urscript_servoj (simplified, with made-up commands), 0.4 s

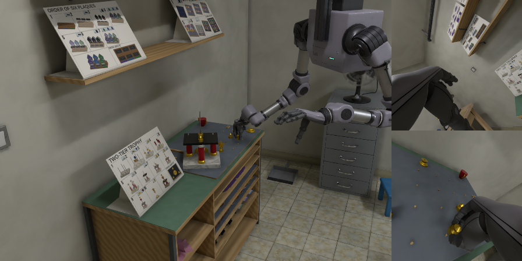R joints -14 17 73 -24 -60 101, 285 -508 60, 0 0 -100, 9 -100 0, 18, tips 14 30 124, 22 64 126, 5 63 125, -11 40 62, -27 38 56. L joints -30 12 136 0 -20 0, 420 286 427, 76 4 -65, -65 20 -74, 96, tips 15 12 123, 26 -105 124, 5 -106 125, -16 -106 122, -40 -102 103. Torso joints 681. Base. Camera 1111 1415 975, -25 -89 -38, -96 29 -4
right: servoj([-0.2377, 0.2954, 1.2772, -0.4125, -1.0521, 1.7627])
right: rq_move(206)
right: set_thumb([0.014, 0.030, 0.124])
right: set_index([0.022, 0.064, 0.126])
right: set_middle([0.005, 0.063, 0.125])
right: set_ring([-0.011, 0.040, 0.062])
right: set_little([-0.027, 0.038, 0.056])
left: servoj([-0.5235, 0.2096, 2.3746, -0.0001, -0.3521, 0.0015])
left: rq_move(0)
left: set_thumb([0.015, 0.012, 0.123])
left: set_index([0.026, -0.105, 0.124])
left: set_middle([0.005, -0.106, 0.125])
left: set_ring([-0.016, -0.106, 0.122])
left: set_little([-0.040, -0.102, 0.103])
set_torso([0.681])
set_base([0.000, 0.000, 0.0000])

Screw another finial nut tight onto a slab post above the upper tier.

right: servoj([-0.2477, 0.3026, 1.3125, -0.3986, -1.0761, 1.7506])
right: rq_move(246)
right: set_thumb([0.018, 0.058, 0.113])
right: set_index([0.021, 0.047, 0.120])
right: set_middle([0.005, 0.050, 0.120])
right: set_ring([-0.011, 0.041, 0.058])
right: set_little([-0.027, 0.038, 0.054])
left: servoj([-0.5232, 0.2085, 2.3749, 0.0001, -0.3528, 0.0003])
set_base([0.000, 0.000, -0.0001])
